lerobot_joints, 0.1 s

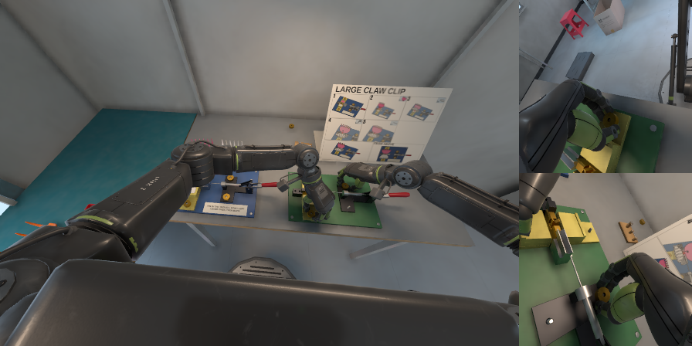R joints 38 69 -60 103 76 -38 -12, 447 -294 34, 0 0 -100, 76 65 0, 18, tips 12 30 124, 24 62 125, 6 64 125, -10 43 56, -22 42 51. L joints 65 -3 -91 72 100 -65 -68, 330 -158 34, -1 1 -100, 70 72 0, 17, tips 21 -31 124, 24 -65 125, 5 -61 124, -10 -42 56, -22 -42 51. Torso joints 453. Base. Head 5 56. Camera 94 3 610, 55 5 -83, 9 -100 0
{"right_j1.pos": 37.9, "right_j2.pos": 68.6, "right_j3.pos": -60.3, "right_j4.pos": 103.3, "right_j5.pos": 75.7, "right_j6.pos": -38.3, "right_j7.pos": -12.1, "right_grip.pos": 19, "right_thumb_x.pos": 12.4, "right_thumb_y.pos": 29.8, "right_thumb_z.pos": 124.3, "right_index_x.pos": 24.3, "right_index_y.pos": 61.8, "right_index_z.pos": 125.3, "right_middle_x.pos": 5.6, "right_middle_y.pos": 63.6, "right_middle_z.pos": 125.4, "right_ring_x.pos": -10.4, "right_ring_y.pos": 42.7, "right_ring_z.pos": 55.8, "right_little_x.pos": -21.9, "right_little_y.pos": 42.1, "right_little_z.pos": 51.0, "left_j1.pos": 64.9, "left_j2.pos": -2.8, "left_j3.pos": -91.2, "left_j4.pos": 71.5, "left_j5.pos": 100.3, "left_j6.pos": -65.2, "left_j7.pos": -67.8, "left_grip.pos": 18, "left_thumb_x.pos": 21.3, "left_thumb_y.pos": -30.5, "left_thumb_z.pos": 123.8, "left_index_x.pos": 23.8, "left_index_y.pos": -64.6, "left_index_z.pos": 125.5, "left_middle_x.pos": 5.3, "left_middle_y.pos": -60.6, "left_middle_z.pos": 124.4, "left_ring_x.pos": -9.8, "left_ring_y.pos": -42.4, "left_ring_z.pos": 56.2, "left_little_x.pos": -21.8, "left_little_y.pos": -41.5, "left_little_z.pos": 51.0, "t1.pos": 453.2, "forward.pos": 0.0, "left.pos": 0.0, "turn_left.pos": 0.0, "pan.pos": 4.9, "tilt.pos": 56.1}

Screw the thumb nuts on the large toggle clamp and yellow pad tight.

{"right_j1.pos": 37.9, "right_j2.pos": 68.4, "right_j3.pos": -60.4, "right_j4.pos": 103.4, "right_j5.pos": 75.8, "right_j6.pos": -38.6, "right_j7.pos": -12.1, "right_grip.pos": 24, "right_thumb_x.pos": 11.9, "right_thumb_y.pos": 26.3, "right_thumb_z.pos": 124.3, "right_index_x.pos": 24.4, "right_index_y.pos": 65.9, "right_index_z.pos": 125.3, "right_middle_x.pos": 6.0, "right_middle_y.pos": 67.6, "right_middle_z.pos": 125.4, "right_ring_x.pos": -10.5, "right_ring_y.pos": 42.4, "right_ring_z.pos": 56.0, "right_little_x.pos": -21.5, "right_little_y.pos": 42.0, "right_little_z.pos": 51.1, "left_j1.pos": 64.9, "left_j2.pos": -2.9, "left_j3.pos": -91.2, "left_j4.pos": 71.5, "left_j5.pos": 100.1, "left_j6.pos": -65.2, "left_j7.pos": -67.8, "left_grip.pos": 24, "left_thumb_x.pos": 20.9, "left_thumb_y.pos": -27.0, "left_thumb_z.pos": 123.8, "left_index_x.pos": 22.7, "left_index_y.pos": -68.7, "left_index_z.pos": 125.4, "left_middle_x.pos": 5.3, "left_middle_y.pos": -64.6, "left_middle_z.pos": 124.4, "left_ring_x.pos": -9.9, "left_ring_y.pos": -42.3, "left_ring_z.pos": 56.3, "left_little_x.pos": -21.4, "left_little_y.pos": -41.6, "left_little_z.pos": 50.9, "t1.pos": 453.2, "forward.pos": 0.2, "left.pos": 0.1, "turn_left.pos": 0.0, "pan.pos": 4.9, "tilt.pos": 56.0}
